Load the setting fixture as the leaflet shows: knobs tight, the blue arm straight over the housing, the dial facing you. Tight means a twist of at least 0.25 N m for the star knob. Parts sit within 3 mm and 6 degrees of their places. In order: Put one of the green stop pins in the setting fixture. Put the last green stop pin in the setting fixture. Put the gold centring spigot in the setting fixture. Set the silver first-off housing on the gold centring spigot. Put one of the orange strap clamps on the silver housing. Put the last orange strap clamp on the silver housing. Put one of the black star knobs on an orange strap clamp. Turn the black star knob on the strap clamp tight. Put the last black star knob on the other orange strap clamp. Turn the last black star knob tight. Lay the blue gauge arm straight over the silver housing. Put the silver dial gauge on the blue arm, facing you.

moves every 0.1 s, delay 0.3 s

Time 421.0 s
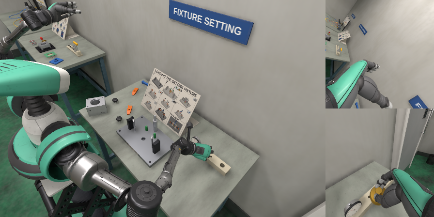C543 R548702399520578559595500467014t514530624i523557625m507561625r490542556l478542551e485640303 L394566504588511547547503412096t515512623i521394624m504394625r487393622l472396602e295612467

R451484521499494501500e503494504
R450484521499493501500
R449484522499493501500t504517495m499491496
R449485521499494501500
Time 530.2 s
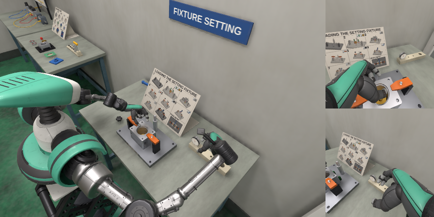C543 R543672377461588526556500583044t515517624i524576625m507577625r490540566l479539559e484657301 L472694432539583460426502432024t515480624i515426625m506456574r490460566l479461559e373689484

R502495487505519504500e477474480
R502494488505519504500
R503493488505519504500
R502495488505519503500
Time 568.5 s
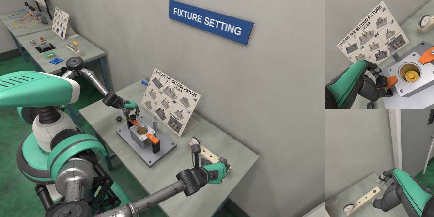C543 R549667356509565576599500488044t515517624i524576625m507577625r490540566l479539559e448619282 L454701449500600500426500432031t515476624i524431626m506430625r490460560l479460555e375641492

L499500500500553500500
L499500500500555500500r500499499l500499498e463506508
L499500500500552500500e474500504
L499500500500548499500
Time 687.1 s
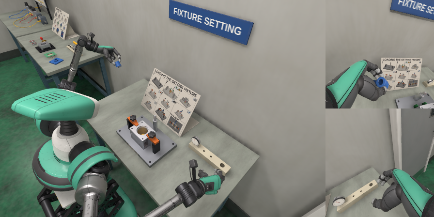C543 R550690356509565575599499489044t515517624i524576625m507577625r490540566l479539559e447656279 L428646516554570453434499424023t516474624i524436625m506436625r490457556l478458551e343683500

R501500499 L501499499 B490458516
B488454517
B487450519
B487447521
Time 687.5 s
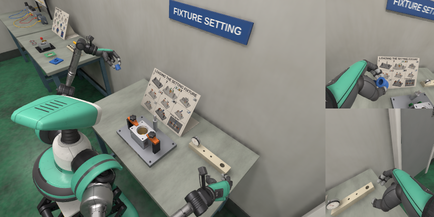C543 R557690349506565576600499492044t515517624i524576625m507577625r490540566l479539559e456656271 L430646505555570455437499422023t516474624i524436625m506436625r490457556l478458551e345683488

B487444522
B486442522
B486442522
B486442522
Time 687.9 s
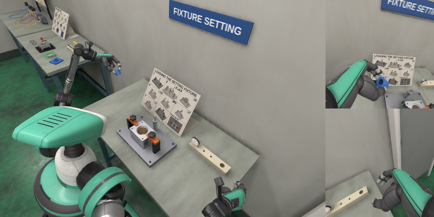C543 R570690339502565576600499499044t515517624i524576625m507577625r490540566l479539559e476656254 L434646487558570458442500419023t516474624i524436625m506436625r490457556l478458551e351683463

B486444522
B486445521
B487448520
B488451519
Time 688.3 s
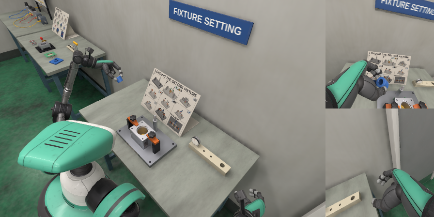C543 R583690331497565576600499504044t515517624i524576625m507577625r490540566l479539559e491656243 L438646471560570462446500416023t516474624i524436625m506436625r490457556l478458551e356683446

B489456517
B490460515
B491466513
B493472511
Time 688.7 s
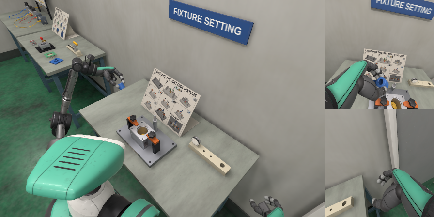C543 R595690324493565576600499509044t515517624i524576625m507577625r490540566l479539559e509656230 L443646456562570465451500413023t516474624i524436625m506436625r490457556l478458551e363683426

B494478509
B496484506
B497491503
hold
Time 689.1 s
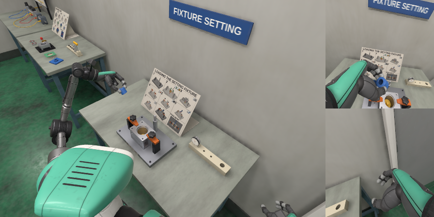C543 R604690319490565576599499513044t515517624i524576625m507577625r490540566l479539559e523656221 L448646446563570467455500411023t516474624i524436625m506436625r490457556l478458551e369683410

hold
hold
hold
hold
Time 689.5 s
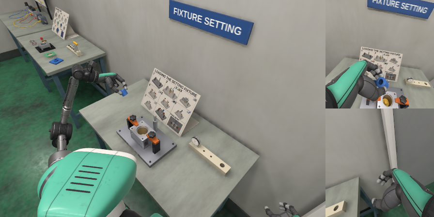C543 R606690319490565575599499514044t515517624i524576625m507577625r490540566l479539559e525656220 L448646444563570468455500411023t516474624i524436625m506436625r490457556l478458551e370683408

hold
R499496499 L499496499
R499491499e500495498 L498491499e502493499
R499486499e501489497 L499485499e502488498
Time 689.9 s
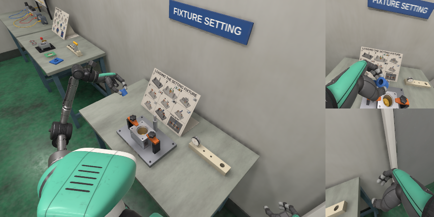C543 R605690319490565575599499514044t515517624i524576625m507577625r490540566l479539559e525656220 L448646444563570468455499411023t516474624i524436625m506436625r490457556l478458551e370683408

R500481499e503483496 L499480498501500500500e501482496
R500479499e503480496 L499478497501500500500e502479496
R500474499501500499500e502478496 L499473498e504475496
R499473500e502477496 L500472500e505474497
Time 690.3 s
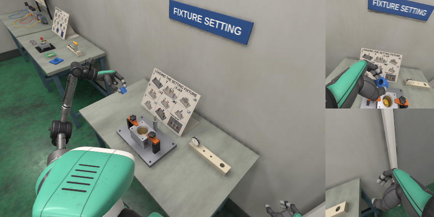C543 R605686319490565575599499514044t515517624i524576625m507577625r490540566l479539559e525654219 L448642444564570468455500411023t516474624i524436625m506436625r490457556l478458551e370681408

R499475500500500500500e502477497 L500475500e503475496
R500478500e503477498 L500478500e501477496
R500480499e503479498 L500479500e501478496
R500479500e503479497 L500479500e501478496
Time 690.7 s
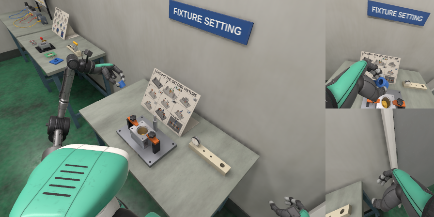C543 R605675318491564576599498514044t515517624i524576625m507577625r490540566l479539559e526646218 L447631443564570468455500411023t516474624i524436625m506436626r490457556l478458551e372671406

R500477500e503477497 L500476500e501476496
R500476500e503476498 L500475500e501475496
R500477500e502476498 L500477500e501476496
R500478500e502477498 L500478500e501477496
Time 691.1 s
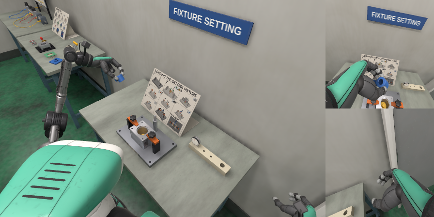C543 R605667318490564576599499514044t515517624i524576625m507577625r490540566l479539559e527637216 L447623443564570468455500411023t516474624i524436625m506436626r490457556l478458551e372662405

R500477500e502477498 L500477501e501476497
R500478500e502477499 L500477501e501476497
R500479499e502478499 L500479500e501478497
R500478500e502478499 L500478500e501477497
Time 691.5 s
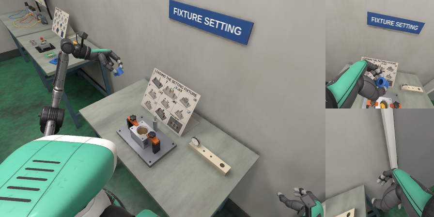C543 R605656319490564576599499514044t515517624i524576625m507577625r490540566l479539559e528626216 L447612443564570468455500411023t516474624i524436625m506436625r490457556l478458551e373650403

R500477500e502478499 L500477500e502476497
R500478500e502477499 L500477500e502476498
R500478500e502477499 L500478500e501477498
R501477500e502476500 L500477501e501476498
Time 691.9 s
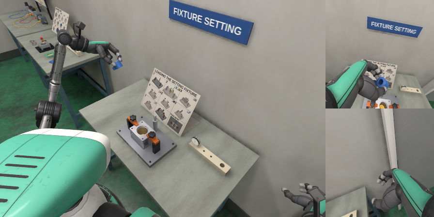C543 R605648319490564576599499514044t515517624i524576625m507577625r490540566l479539559e529617215 L448603444564570468455500411023t516474624i524436625m506436625r490457556l478458551e374640402

R500478500e502477500 L501478501e501477498
R500479500e502477500 L501478500e502477498
R500478500e502476500 L500478500e502477499
R500476500e502475500 L500476500e503475499
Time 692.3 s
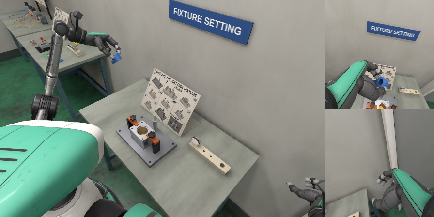C543 R605639319490564576599499514044t515517624i524576625m507577625r490540566l479539559e530607215 L448594444564570468455500411023t516474624i524436625m506436625r490457556l478458551e374631401

R500477500499500501500e501474500 L500477501e502476499
R500481500e501475501 L500481500e500479499
R500486500e501479501 L500486500499500500500e500484499
R500492500e500487500 L500491500e502490500
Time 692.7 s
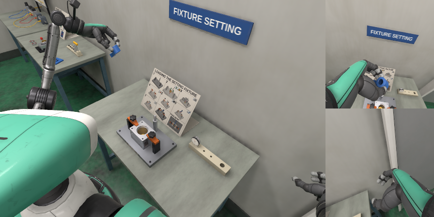C543 R605630319490565576599499514044t515517624i524576625m507577625r490540566l479539559e530598215 L448585444564570468455500411023t516474624i524436625m506436626r490457556l478458551e375622400

R500496500 Le503497500
hold
hold
hold
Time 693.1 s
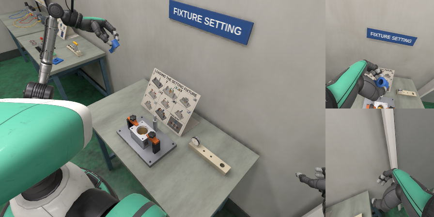C543 R605626319490565575599500514044t515517624i524576625m507577625r490540566l479539559e530592215 L448581444564570467455499411023t516474624i524436625m506436626r490457556l478458551e375618400

hold
hold
L504504500501497500500
L509513501501494501500
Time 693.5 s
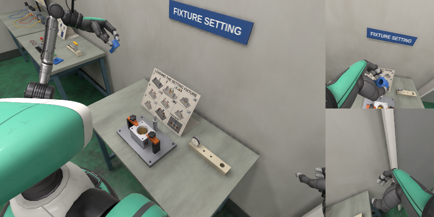C543 R605626319490565575599500514044t515517624i524576625m507577625r490540566l479539559e530592215 L448582444564570467455499411023t516474624i524436625m506436626r490457556l478458551e376618400

L515529501501489501500
L517541501501484501500
L517547500501481501500
L516545500501480500500
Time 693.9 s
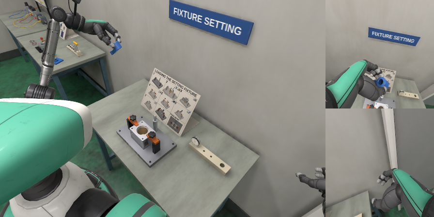C543 R605626319490565575599500514044t515517624i524576625m507577625r490540566l479539559e530592215 L450585445565571471460500408023t516474624i524436625m506436626r490457556l478458551e375620400

L515543500501480501500t503467487
L515541500501480501500
L515539500501481501500
L515538499500481501500
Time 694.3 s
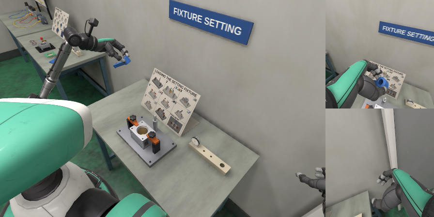C543 R605626319490565575599500514044t515517624i524576625m507577625r490540566l479539559e530592215 L457604445570571490485501401023t516474624i524436625m506436626r490457556l478458551e369631396

L514537499500480501500
L513536500500480501500
L514536500501480501500
L514536500501480502500
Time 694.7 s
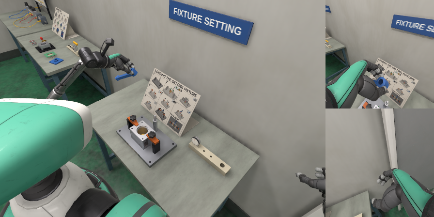C543 R605626319490565575599500514044t515517624i524576625m507577625r490540566l479539559e530592215 L463620446569572509512501401023t516474624i524436625m506436626r490457556l478458551e369637393

L514536499500480502500
L514535500500480501500e527512499
L514536500500479501500e529511498
L515536500500479501500
